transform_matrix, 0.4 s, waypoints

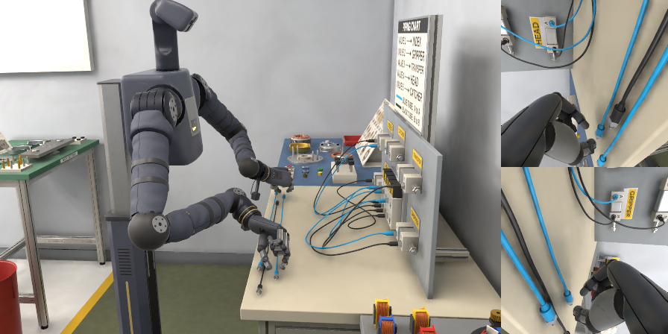R 389 -316 33, 9 -76 -64, 100 5 8, 8, tips 15 30 124, 15 63 126, 6 43 74, -10 40 66, -21 39 60. L 379 318 31, 4 76 -64, -100 0 -7, 8, tips 15 -30 124, 16 -63 125, 6 -43 74, -10 -40 66, -21 -39 60. Base. Camera 473 -1475 604, -12 96 -26, 99 11 -3
right matrix: 0.028 0.995 0.091 0.389 0.644 0.051 -0.764 -0.316 -0.765 0.080 -0.639 0.033; gripper: 0.008; thumb: 0.015 0.030 0.124; index: 0.015 0.063 0.126; middle: 0.006 0.043 0.074; ring: -0.010 0.040 0.066; little: -0.021 0.039 0.060
left matrix: 0.057 -0.997 0.044 0.379 -0.645 -0.003 0.764 0.318 -0.762 -0.072 -0.643 0.031; gripper: 0.008; thumb: 0.015 -0.030 0.124; index: 0.016 -0.063 0.125; middle: 0.006 -0.043 0.074; ring: -0.010 -0.040 0.066; little: -0.021 -0.039 0.060
base: 0.000 0.000 0.000

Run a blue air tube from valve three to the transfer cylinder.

right matrix: 0.018 0.996 0.092 0.390 0.647 0.058 -0.760 -0.317 -0.762 0.073 -0.643 0.005; thumb: 0.016 0.030 0.125
left matrix: 0.052 -0.997 0.050 0.379 -0.639 0.005 0.769 0.318 -0.768 -0.071 -0.637 0.005; gripper: 0.009; thumb: 0.016 -0.030 0.125
